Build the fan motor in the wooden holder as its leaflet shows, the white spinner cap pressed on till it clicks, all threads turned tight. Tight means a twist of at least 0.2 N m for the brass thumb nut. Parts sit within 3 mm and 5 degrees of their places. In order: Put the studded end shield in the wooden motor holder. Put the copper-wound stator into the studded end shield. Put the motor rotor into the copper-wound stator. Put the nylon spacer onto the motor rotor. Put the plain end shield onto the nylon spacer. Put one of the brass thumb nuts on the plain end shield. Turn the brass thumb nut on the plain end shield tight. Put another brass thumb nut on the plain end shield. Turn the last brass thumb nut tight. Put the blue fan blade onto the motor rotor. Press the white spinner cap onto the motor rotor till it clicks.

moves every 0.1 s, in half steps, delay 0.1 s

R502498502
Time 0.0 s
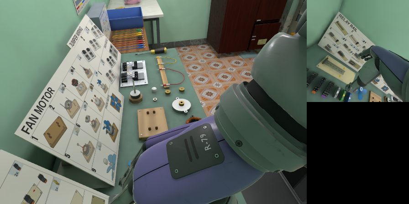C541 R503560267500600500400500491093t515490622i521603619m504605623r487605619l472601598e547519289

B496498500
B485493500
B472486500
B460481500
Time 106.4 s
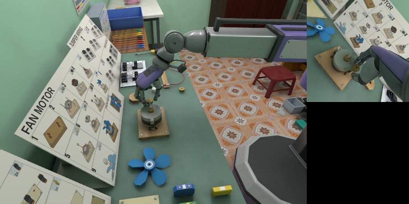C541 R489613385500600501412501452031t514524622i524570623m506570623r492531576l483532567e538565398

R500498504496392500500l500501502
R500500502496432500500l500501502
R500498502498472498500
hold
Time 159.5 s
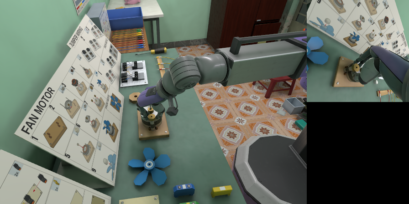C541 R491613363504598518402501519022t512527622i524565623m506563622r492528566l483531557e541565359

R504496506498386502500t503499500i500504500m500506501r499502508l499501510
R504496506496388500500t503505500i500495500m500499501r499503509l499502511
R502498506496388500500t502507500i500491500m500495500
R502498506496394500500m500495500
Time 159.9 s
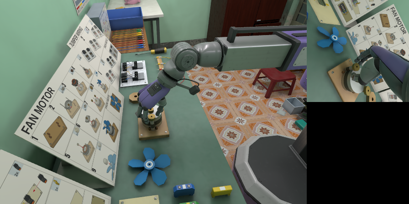C541 R492613363491598516418501443032t514524622i524571623m506571623r492530574l482531566e542565378

R500498504496430500500t500505500i500493499m500494500
R500498504496478500500t500504500i499498500m500495500
R502498502498540500500t500504500m500496500
R502498500500588498500t500505498i499494499m500499499r500500499l501500500
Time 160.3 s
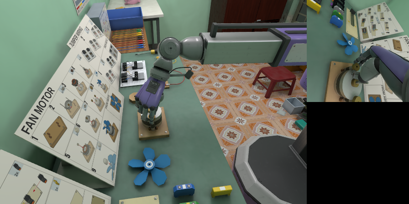C541 R491614363484598508455500411020t515530622i525566623m506564623r491531578l482532570e534565387

R502496498500608500500t501509496i499490498m500496497r500499496l501499497
R500496498500614502500t503513494i498488497m499493496l502499496
R498496498502616502500t503513495r500499496
R498496498502614502500t504514496r500499496l502500496
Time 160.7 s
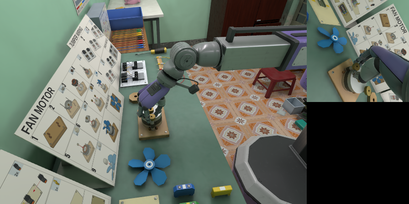C541 R491614363494599516408501460017t514532621i524565623m506563622r491531576l482531567e543565374

R496494500502616502500m500495499r500499496l501499496
R496494500502616502500t504515495r500499496
R494494502502616502500i499491498r500499496l501499496
R494494502502608500500t503512496i499493499m500497499
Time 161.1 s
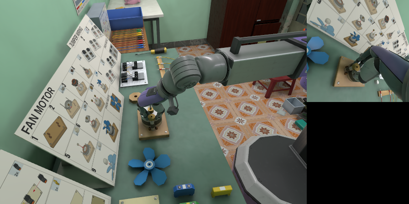C541 R491614363507599515408501538017t514531622i523564623m506561622r492529572l483530563e539565356

R496494502504568500500t501504499i500498500m500499500r500501500l500501500
R498494502504518500500t501500500i500501500m500501500r500501502l500500502
R500494500502458500500t502500500i500502500
R502494500500414500500t502500500i500503500m500501500l500500502
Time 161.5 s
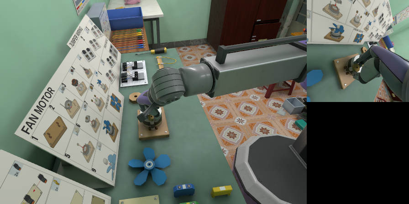C541 R491614363514598512436500577019t512529622i524563623m506562622r492530571l483530561e529565347

R506494502498392500500m500502500
R506496504498388500500t501499500i500504500m500504500
R506496504498386502500t500496499i500505500m500507499r500500502l500500502
R504496504498388502500t501496499i500503500m500506500r500501503l499501505
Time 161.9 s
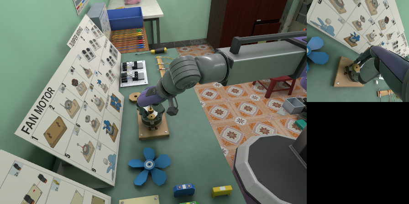C541 R491613363505598518402501519023t514527622i524566623m506564623r492530572l483530563e541565359

R504496506498388502500t501498500i500502500
R504498506498388502500t501501500i500499500m500500501r500501503l499501505
R504498506496388500500t500502500
R502498506496396500500t500502500r500500502l500501502
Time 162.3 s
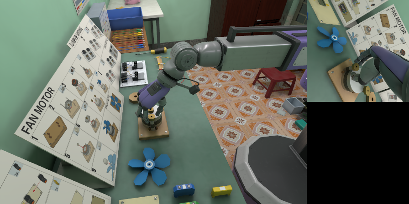C541 R492613363490598516418501442030t515524622i524569623m506570623r492531576l482531567e542565378

R500498504496430500500l500501502
hold
hold
hold
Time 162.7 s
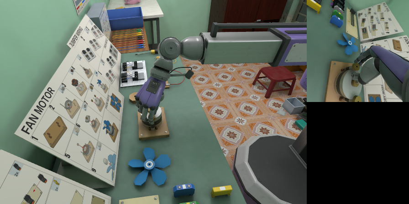C541 R491613363484598508456500410027t515526622i524569623m506569623r492531578l482532570e534565388

R502498500t500503500i500496500m500496500
R502498498498508498500t500505500i500495500m500495500
R502498498500544498500i500494500m500495500
R502498498500586500500t500504500i500500499m500495500
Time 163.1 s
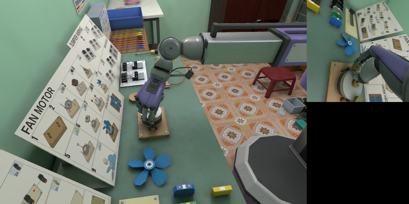C541 R491614363485599508451500413021t515529622i524566623m506565623r492531578l482532570e534565387

R502496498500608502500t500502499i499497499m500499499
R500496498502614502500t502508497i499494499m500497498r500500498l501500499
R498496498502614502500t503513495i499491498m500494497r500499496l502499496
R498496496502614502500t503514495i499491498m500493497
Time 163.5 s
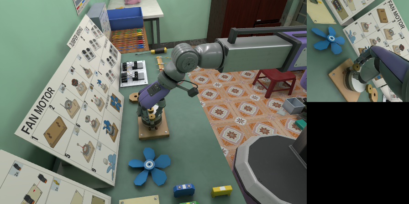C541 R492614363496599516405501470019t514530622i524565623m506564622r492531577l482532570e543565374

R498496498502614502500t503515495r500499496l502499496
R496496498502614502500m500494498r500499496l501499496
R496494500502614500500t504515495r500499496l501499496
R496494500504608500500t504511497i499494499m500495499l501500498
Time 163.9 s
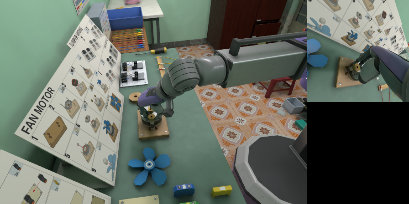C541 R491614362508599514412501547017t513531621i524563623m506562622r492530573l483530564e539565355

R496494500504568500500t502504499i500498500m500498499r500500501l500500501
R498494500502516500500t501500500i500501500m500501500r500501503l500500502
R502494500500458500500t501500500
R502494500500414500500t501500500i500502500m500501500l500501502
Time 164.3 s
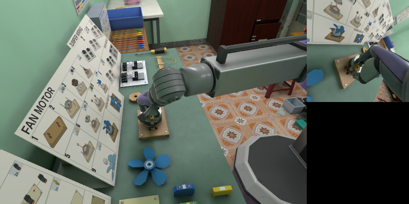C541 R491614362513599511433500574020t512529622i524564623m506564623r492530574l483530564e529565346

R506494500500392500500i500502500m500501500
R506496502500386500500t500498499i500504499m500503499
R506498502498388502500t500497499i500504500m500504499
R506498506498388502500t500496499
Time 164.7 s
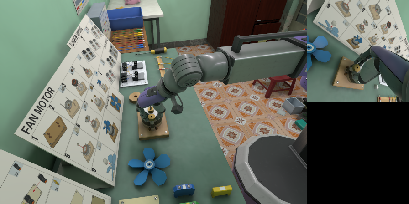C541 R491613362503598518400501509024t513527622i524567623m506566622r492530575l483531565e541565359

R504496506498388502500t500498500m500502500l500500501
R504496506498386500500t502502501i500498500m500500501r499501503l499501505
R502498506496388500500t502504501i500494500m500497501
R502500506496394500500t501505501i500493500
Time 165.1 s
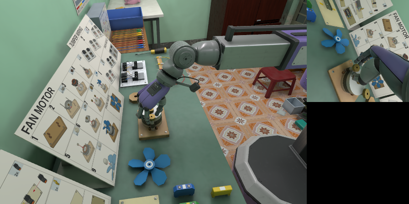C541 R492613362489598515424501435028t514526622i524568623m506569622r492531576l483531568e542565377

R502500506496430500500t500505500i500494499m500496500l500501502
R502498504498476500500t500505500i500499500m500495500
R502498502498538498500t500503499i499497500m500499500
R500498500500588498500t501508498i498493499m500498499r500499498l500500499
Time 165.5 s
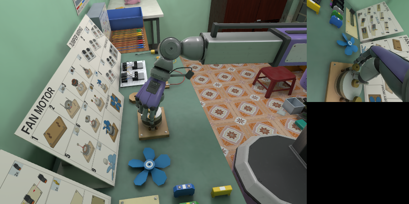C541 R491613363484598509452500412020t515530623i525565623m506564623r491531578l482532570e534565387

R500498498500610500500t502512496i498489498m500496498r500499496l501499496
R500498496500614502500t503514495i498489498m500494497l502499496
R500496498500616502500r500499496l502500496
R498496498502616502500t504514495r500499496l502500496
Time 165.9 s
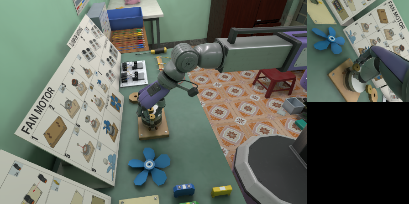C541 R491614362496599516405501469017t513531622i524563623m506563622r491531575l483531566e543565374

R498496498502616502500t505514495r500499496l501499496
R496496500502614502500i499492498r500499496l501499496
R496496500502614500500r500499496l500499496
R496496500504608500500t504511496i499494498m500497499l500500498
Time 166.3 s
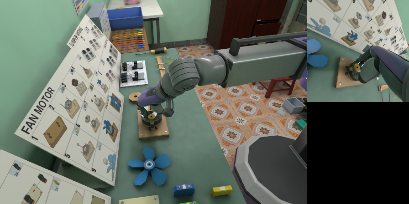C541 R491614363508599514412501548017t513530622i524563623m506562622r491529571l484530561e539565356

R498496500504568500500t501504499i499498500m500499500r500500501l500500501
R500496500502518500500t501500500i500501500m500501500
R502494500500458498500t501500500l500500502
R504494500500414498500t501500500i500502500m500501500
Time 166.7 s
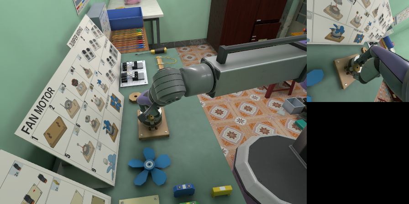C541 R491614362513599511434500575020t511529622i524564623m506564622r491529572l484530561e529565346

R506494500500392500500t501500500m500501500l500500501
R506496502500388502500t500497500i500503500m500503500
R506496502498388502500t501495500i500506500m500506500r500501502l500500503
R506498506498388502500t502495500m500506500r500501503l500500504
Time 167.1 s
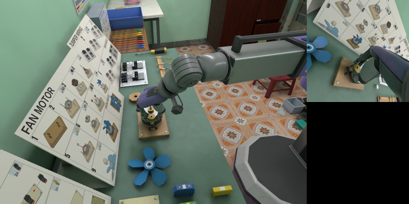C541 R491613362502598518400501509024t513527622i524566623m506566622r491529572l483530562e541565359

R504498506498386500500t502498500m500503501r500501503l499502507
R504498506498386500500t502504500i500494500m500499501r500501504l499502507
R502498506496388500500t501507500m500494501r500501503
R502500508496396500500i500492500m500495500
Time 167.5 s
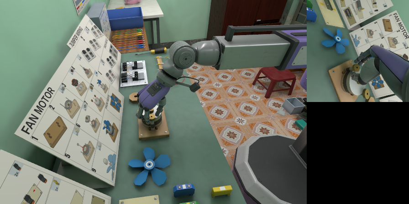C541 R492613362489598515424501435028t515526622i524568623m506570623r491531577l482532568e542565377

R500500506496430500500t500505500m500494500
R500498504496476500500t500500499i500497500
R502498500498540498500t500506498i499495499m500497499r500500498
R502500500500588498500t501512496i498492499m500495498r500499496l501500497
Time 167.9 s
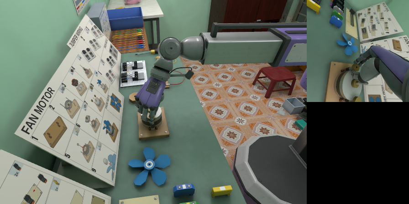C541 R491613363484598508452500412020t516529622i525565623m506564623r491531579l482532570e534565387

R502498498500610500500t501515495i498490498m500494497l501499496
R500496498500614502500t503514495r500499496l502499496
R498498498500614502500t503514495i498490497m499493497r500499496l501499496
R498498498502614500500t504515496i498490498r500499496l501500496
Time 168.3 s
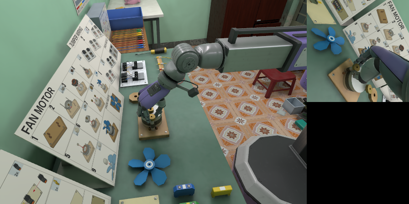C541 R491614362495599516405500469017t513531621i524563623m507563622r492530575l483531566e543565374

R498496500502616500500r500499496l501499496
R496496500502614502500t505515495m500494498r500499496l501500496
R496496502502614502500r500499496l501500496
R496496502504606500500t504512496i499493498m500496498l500500498
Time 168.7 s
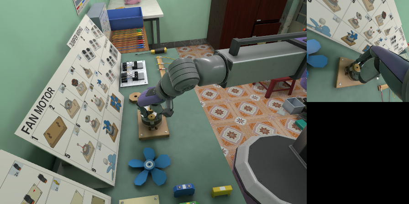C541 R491614362508599514412500547017t513530622i524563623m506562622r492529570l484530561e539565355

R498496500504570498500t502504499i500498500m500499500r500500501l500500501
R500496500502518500500t500501500i500501500m500501500
R502496500500458500500t501500500i500502500m500501500l500500502
R504494500500414498500t501500500m500501500l500500502
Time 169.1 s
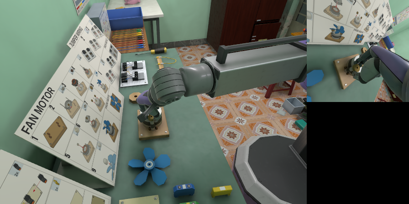C541 R491613362512599511433500574020t512529622i524564623m506563623r492529571l484530560e529565346

R506496502500394500500t501500499i500502500m500501499l500500501
R506496502500388502500t500498499i500503500m500502499
R506498504498388502500t501495500i500507500m500506500r500501502l500500503
R506498506498386500500i500505500r500501503l500500504
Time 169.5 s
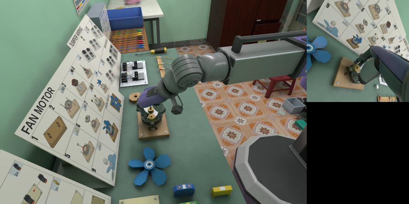C541 R491613362502598518400500509024t513527622i524566623m506565622r492529571l483530561e541565359

R504498506498388500500t502498501m500503501l499502507
R504496506498388500500t501502500i500499500m501499501r500501503
R502498506496386500500r500501503
R502500506496394500500l500501502
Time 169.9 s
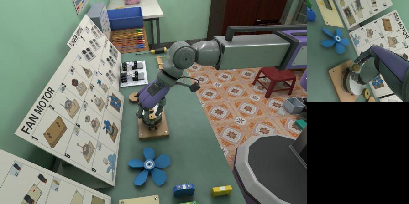C541 R492613362489598515424501435029t515525622i524570623m506569623r492530576l482532567e542565377

R502500504496432500500r499501502l500501502
R502498504496472500500
hold
Rl500500501
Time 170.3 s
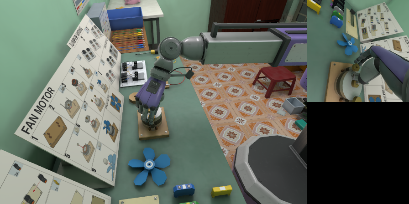C541 R491613363484598508456500410027t515526622i524569623m507568623r491532578l482533569e534565387

R500498500500500498500
hold
Rl500500501
Rt500504500i500494499m500495499
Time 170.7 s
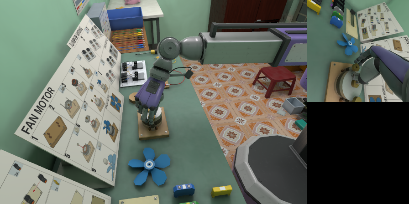C541 R491613363485598508456500410027t515526622i524569623m507568623r491532578l482533570e533565387

Rt500505500i500492499m500494499
R502498500500524500500t500505500m500494499
R502500498500568500500t500501500i499500500m499500500
R502500498500600500500t501507497i499498499m499498499r500499498l501500499
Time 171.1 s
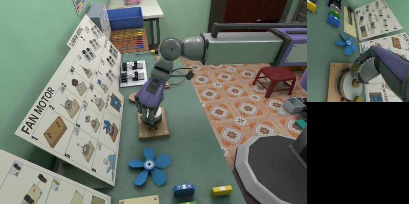C541 R491613362486599509446500416020t514529622i524564623m507564623r491532579l481532570e534565386

R500498498500612502500t502513496i499496499m500496498r501499496l501499496
R498496498502612502500t503515494i499493498m500493497l502499496
R498496496502614502500t503514496r500499496l502499496
R498496498502614502500i499492499r500499496l502500496
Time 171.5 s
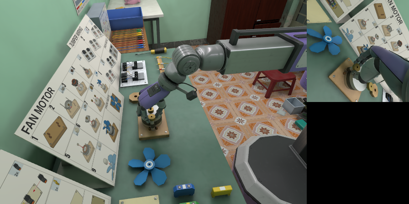C541 R491614362498599516402501479018t514531621i524564623m506563622r492531575l483532567e544566372

R496494498502614502500t504514495r500499496l501499496
R496494500502614500500r500499496l501499496
R496496500502614500500r500499496l500499496
R496496500504590500500t502508498i499497499m500497499r500500499l500500499
